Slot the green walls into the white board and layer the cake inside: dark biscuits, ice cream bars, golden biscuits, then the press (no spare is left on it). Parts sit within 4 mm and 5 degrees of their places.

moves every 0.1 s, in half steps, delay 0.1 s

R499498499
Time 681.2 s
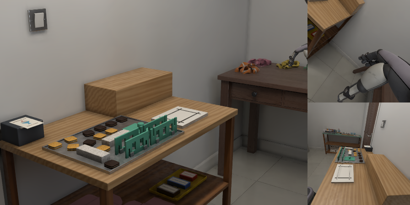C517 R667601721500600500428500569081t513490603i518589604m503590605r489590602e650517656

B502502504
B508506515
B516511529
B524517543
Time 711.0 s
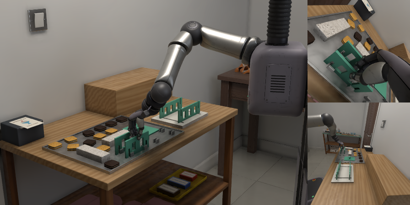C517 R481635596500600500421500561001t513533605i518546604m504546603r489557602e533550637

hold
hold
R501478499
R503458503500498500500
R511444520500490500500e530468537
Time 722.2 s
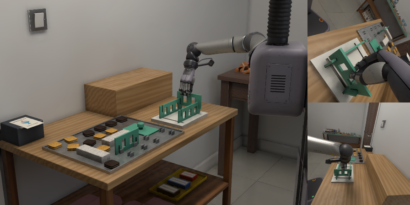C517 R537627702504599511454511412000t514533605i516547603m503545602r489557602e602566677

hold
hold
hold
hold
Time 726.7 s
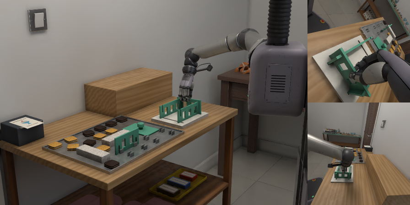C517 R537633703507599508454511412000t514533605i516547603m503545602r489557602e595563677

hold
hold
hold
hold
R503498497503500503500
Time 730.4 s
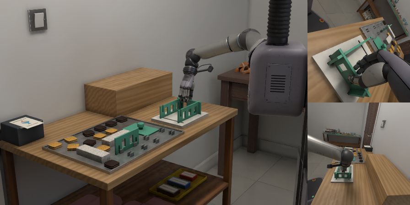C517 R537633703506599508454510412016t514525605i517555604m503552603r489562602e596563677

R464452443499528501500i501500500r500495500
R449464421499538501500i501500500m500502501
R438474410497544503500t499500500
R436484404497548503500
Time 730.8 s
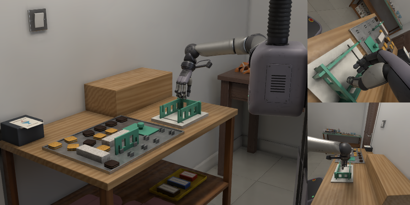C517 R532627694507600507442510419021t513522605i518556605m503556605r489557602e603568677

R433490401497552503500
R433496398497552503500
R432500397498552504500
R430500395498552504500
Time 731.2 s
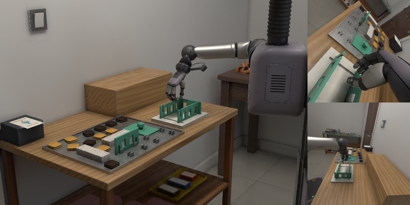C517 R522626679507600505422509438021t513522605i518556605m503556605r489557602e606573676

R430500395497552506500
R430500395497554506500
R430502395497554506500
R432502394498552504500
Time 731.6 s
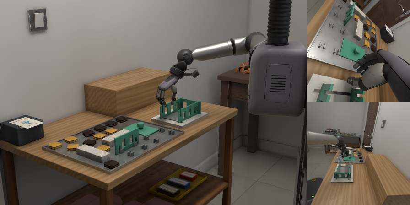C517 R511626663506600503408507463021t513522605i518556605m503556605r489557602e602566677

R433502392498552504500
R433502392498552504500
R432502391497552506500
R432502391497552506500
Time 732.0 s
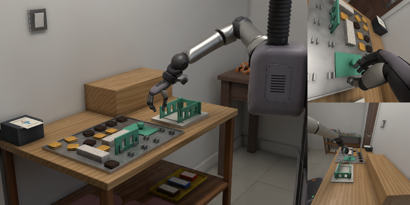C517 R501626648506600502401506490021t513522605i518556605m503556605r489557602e587551675

R430502392497552506500
R429502391498552507500
R429502391498554507500
R430500392500554506500
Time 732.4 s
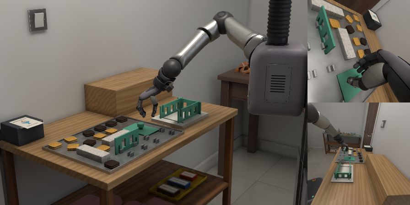C517 R488627629503600500402503521021t513522605i518556605m503556605r489557602e561544665

R432500394500554506500e379504408
R432500394501552504500e386512401
R434502397501552504500
R444502407501544504500
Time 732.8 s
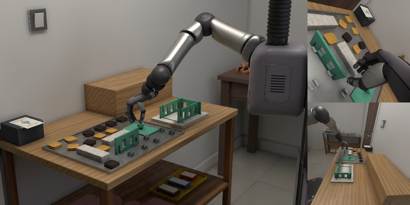C517 R479627615502600500410501545021t513522605i518556605m503556605r489557602e547544654

R456502423500536503500
R474500450
R488498473500512500500
R496498490
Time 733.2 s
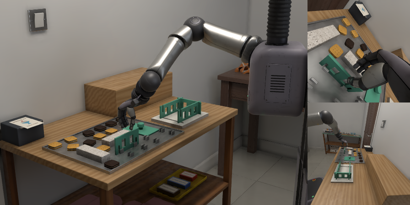C517 R472628603500600500421500561021t513522605i518556605m503556605r489557602e535547639

hold
hold
hold
R501516501500500503500
R501530501
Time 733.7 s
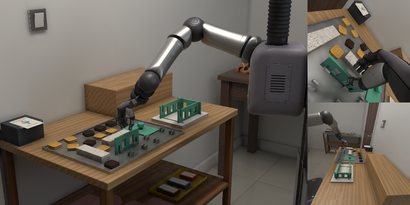C517 R472628603501600500421500561021t513522605i518556605m503556605r489557602e535547638

R501540501
R501540501
R501528499
hold
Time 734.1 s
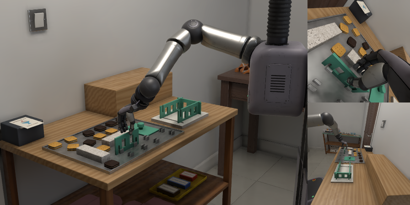C517 R472633604500600500421499561021t513522605i518556605m503556605r489557602e534549638

hold
hold
hold
Rt500507500i500495500m500494500
Rt501516498i500492499m500491497
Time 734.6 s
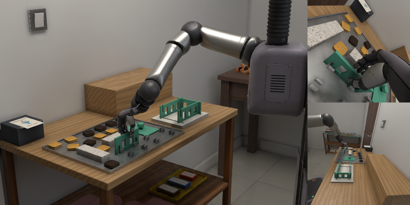C517 R472635604499600500421499561021t513522605i518556605m503556605r489557602e533550637

Rt501516498i500492499m501490497
Ri500491498m501490496
Rt501509497i499491497m501491496
Rt502514494i499490496m500490495
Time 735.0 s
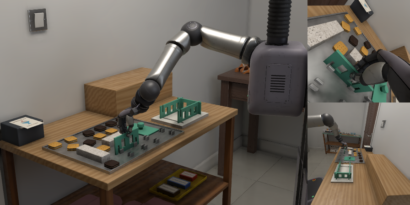C517 R472635604499600500421499561003t513534604i518549604m504549603r489557602e533550637

Rt502517493i499489495m500491495
Rt502521491
Rt502524489
Ri499489495
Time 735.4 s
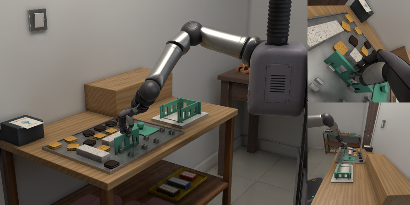C517 R472635604499600500421500561001t513533604i518547604m503546603r489557602e533550637

hold
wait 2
R500476500
R503458503500498500500e514482514
R511452517500488500500
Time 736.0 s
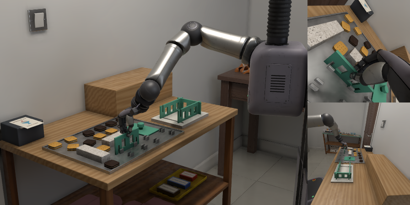C517 R472634604500600500421500561000t513534604i518547604m503547603r489557602e533550637

R525460534499476499500
R536468555500464497500
R545474567500456497500
R551478573502450496500
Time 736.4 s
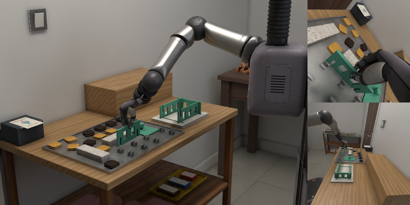C517 R474628608500600500415500553000t513534604i518547604m503546602r489557602e539546644

R553480576502448496500
R555480578502446496500
R555480578502446496500e606500579
R555480578502446496500
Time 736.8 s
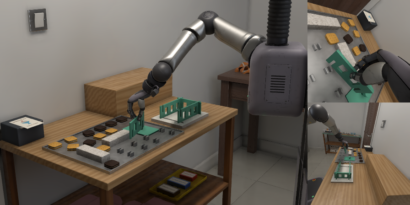C517 R482625621502600501404502528000t513534604i518547604m503546602r489557602e552543658

R553480579503446497500
R553482579503446497500
R553480579503446497500
R553480579503446497500
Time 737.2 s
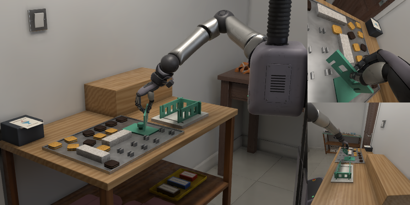C517 R490622634504600503400504500000t513534604i518547604m503546602r489557602e569543668

R553480579503444497500
R553480579504444499500
R553482579504444499500
R552482578503444500500
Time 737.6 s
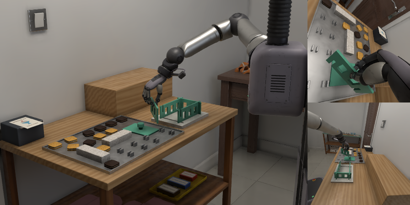C517 R499619647504600505404506471000t513534604i518547604m503546602r489557602e585548674

R553482576501442499500
R553480576503442500500
R552482575504444499500
R551484573504446499500
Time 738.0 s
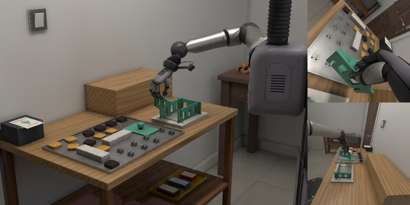C517 R507617659503600507417507445000t513534604i518547604m503546602r489557602e596558677

R548490570504450499500
R542496562503456500500
R534504550503464500500
R523506530
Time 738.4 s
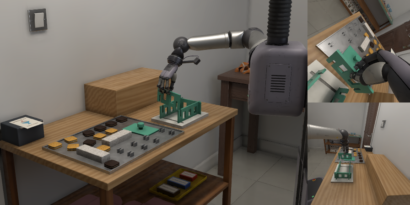C517 R514615671501600510435508425000t513534604i518547604m503546602r489557602e600562677

hold
R504502504
hold
hold
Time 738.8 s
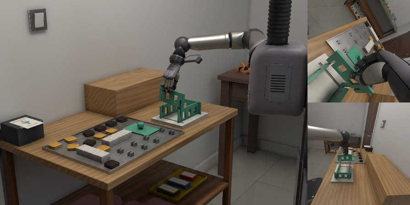C517 R517616675500599510443508419000t513534604i518547604m503546602r489557602e600563677

hold
R500506500497500500500
R500510500494502500500
R500510500
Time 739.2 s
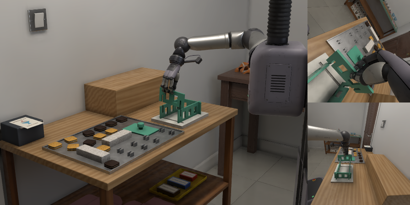C517 R517616675500600510443508419000t513534604i518547604m503546602r489557602e600562677

R499506499
hold
hold
hold
hold
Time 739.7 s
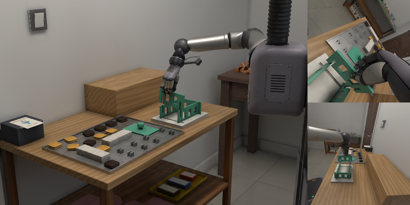C517 R517618676500600508442506419000t513534604i518547604m503546602r489557602e599562677

R500500497
R500500494
R500502494
R502504496
R500508497
R501510499
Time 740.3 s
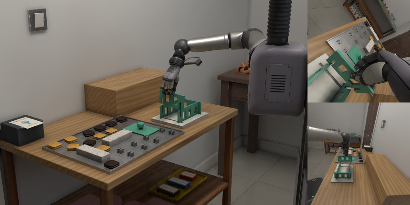C517 R517618675500600508442506419000t513534604i518547604m503546602r489557602e599562677

R499510499
R499510499
R500510497
R500512497
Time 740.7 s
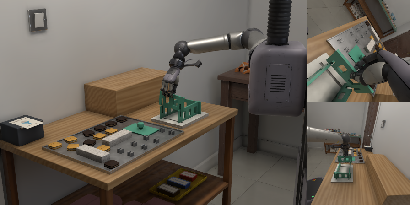C517 R517620675500600508442506419000t513534604i518547604m503546602r489557602e599562677

R501512499
R501514499
R501514499
R500514497
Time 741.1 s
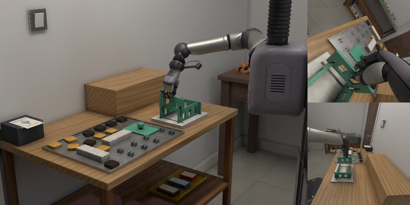C517 R517622675500600508442506419000t513534604i518547604m503546602r489557602e599562677

R500514497
R499512499
R499510499
R499508499
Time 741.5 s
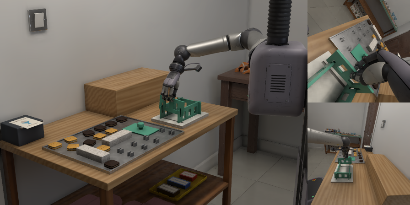C517 R517625675500600508442506419000t513534604i518547604m503546602r489557602e598562677

hold
hold
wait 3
R500500497
R499502499
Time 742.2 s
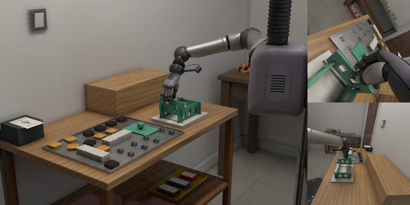C517 R517626675500600508442506419000t513534604i518547604m503546602r489557602e597562677

R501504499
R501506499
R503510497
R503510497
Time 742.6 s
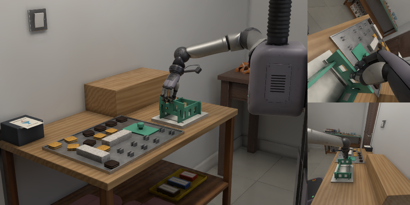C517 R517627675500600508442506419000t513534604i518547604m503546602r489557602e597562677

R503510497
R500508497
R500510497
R500510497
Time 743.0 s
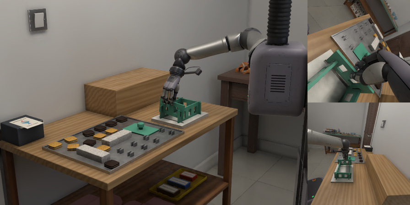C517 R517628675500600508442506419000t513534604i518547604m503546602r489557602e597562677

R500512497
R499512499
R500514497
R500512497
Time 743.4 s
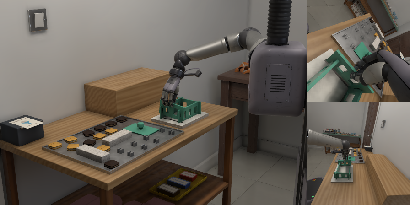C517 R517630675500600508442506419000t513534604i518547604m503546602r489557602e596562677

R500510497
R500508500497500500500
R499510501494500497500
R496510504493500493500
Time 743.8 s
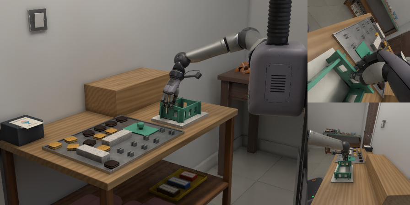C517 R517632675500600507442506419000t513534604i518547604m503546602r489557602e596562677

R493510504492500491500
R494510503492500491500
R496510501
R499508499
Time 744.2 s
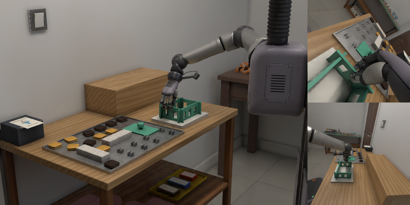C517 R516634676505600503442505419000t513534604i518547604m503546602r489557602e591560677

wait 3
Rt503519492i500493498m501493497
Rt501507498i500497499m500497499
Rt500499500i500501500m500501500r500501500
Rt500498500i500502500m500502500r500502500
